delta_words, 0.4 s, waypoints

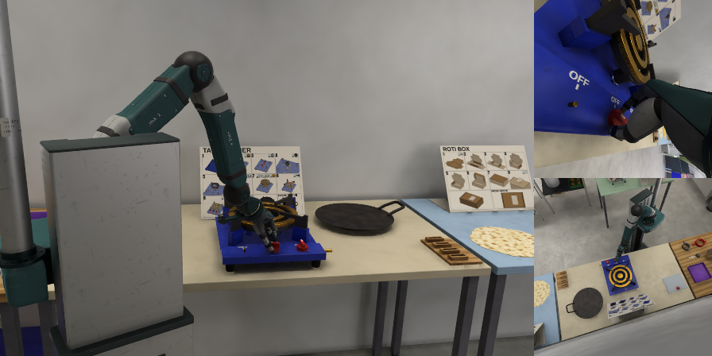R 36 571 1327, 41 90 -15, 34 0 94, 17, tips 15 24 124, 15 68 125, 7 44 67. Base. Camera 1464, 1 26 97, 100 -3 0

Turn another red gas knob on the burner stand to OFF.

R right 1 near 1 tipaway 5 cw 12 tipleft 10 close 15t501514497i502486496m500500497
